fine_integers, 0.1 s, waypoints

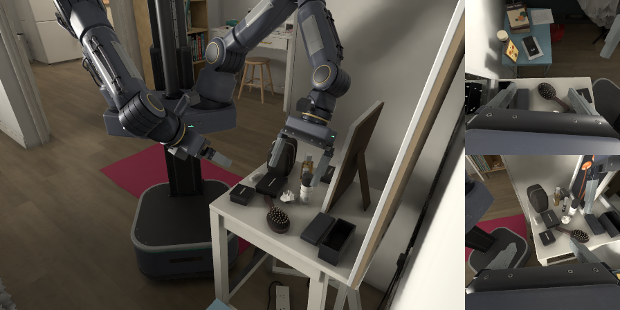R 464 129 813, -43 59 -68, 81 58 0, 110. L 554 319 801, 31 -40 -86, -78 -63 1, 107. Camera 1126 122 1190, -86 8 -50, 10 99 -1
46385,12948,81272,-10849,-21076,-4654,11000,55371,31873,80148,25489,-12197,6858,10694

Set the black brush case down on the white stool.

46470,12918,81248,-10835,-20989,-4815,11000,54407,31489,81376,24968,-12111,7476,11000
